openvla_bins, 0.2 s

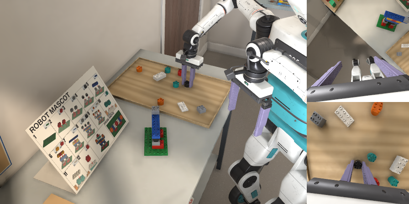R 173 -96 1681, 0 78 63, -82 -36 45, 31. L 299 56 1085, 0 78 63, -42 -57 71, 128. Base. Camera 1001, 0 -78 -63

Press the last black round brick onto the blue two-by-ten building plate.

128 128 128 128 128 128 0 128 128 128 128 128 128 255 128 128 128
